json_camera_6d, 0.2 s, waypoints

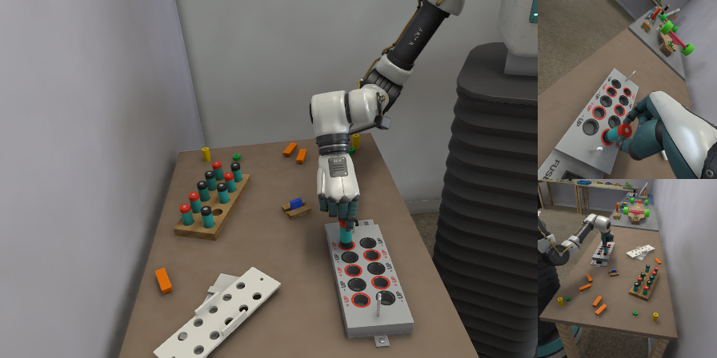R 157 84 876, 10 83 55, 1 55 -83, 10, tips 15 29 124, 16 64 125, 7 45 63, -10 42 56, -22 42 51. Base. Camera 667, -10 -83 -55
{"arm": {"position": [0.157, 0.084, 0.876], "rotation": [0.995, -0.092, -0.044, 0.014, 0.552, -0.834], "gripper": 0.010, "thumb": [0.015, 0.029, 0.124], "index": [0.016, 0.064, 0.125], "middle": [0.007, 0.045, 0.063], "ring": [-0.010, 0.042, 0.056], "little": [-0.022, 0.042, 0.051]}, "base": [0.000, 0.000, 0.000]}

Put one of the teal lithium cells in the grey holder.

{"arm": {"position": [0.158, 0.086, 0.879], "rotation": [0.995, -0.096, -0.036, 0.022, 0.544, -0.839], "gripper": 0.000, "thumb": [0.016, 0.043, 0.120], "index": [0.017, 0.051, 0.122], "middle": [0.007, 0.044, 0.063], "ring": [-0.011, 0.042, 0.056], "little": [-0.022, 0.042, 0.051]}, "base": [0.000, 0.000, 0.000]}
